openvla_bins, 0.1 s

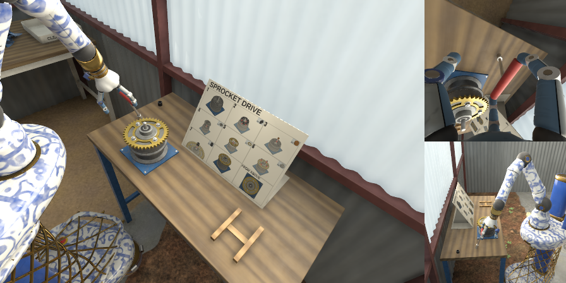R -369 -169 975, 17 50 85, 75 -63 22, 113, tips 0 -74 147, 52 20 149, -58 27 148. Base. Camera 756, 7 -69 -72

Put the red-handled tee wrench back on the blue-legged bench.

121 134 126 126 127 129 176 128 128 128 128 128 128 128 128 128 128 128 128
